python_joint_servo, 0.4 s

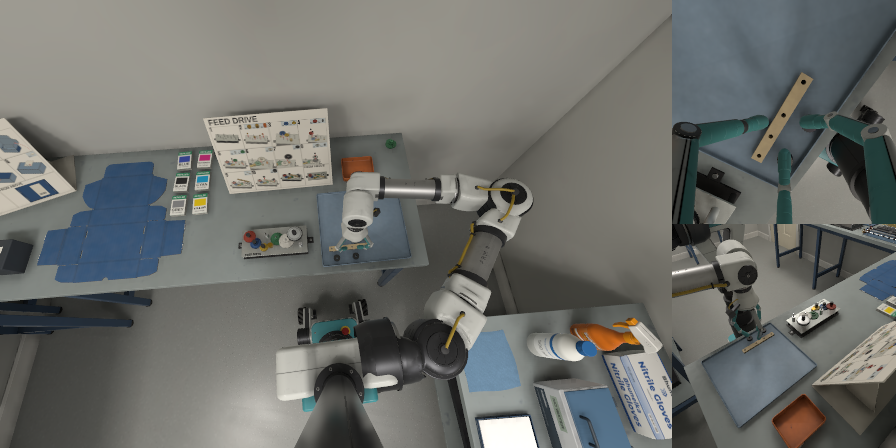R joints 97 45 -95 124 -91 86 80, 380 -101 865, 0 0 -100, -100 2 0, 40, tips 0 -27 200, 23 14 200, -22 14 200. Torso joints 289. Base. Camera 108 -15 1788, 36 -4 -93, -12 -99 0
arm.servo_j([1.691, 0.787, -1.663, 2.162, -1.596, 1.500, 1.393])
arm.gripper.move(0.040)
arm.move_thumb(0.000, -0.027, 0.200)
arm.move_index(0.023, 0.014, 0.200)
arm.move_middle(-0.022, 0.014, 0.200)
torso.move(0.289)
base.move(0.000, 0.000, 0.000)

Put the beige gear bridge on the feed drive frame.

arm.servo_j([1.661, 0.800, -1.680, 2.165, -1.634, 1.480, 1.376])
arm.move_middle(-0.023, 0.014, 0.200)
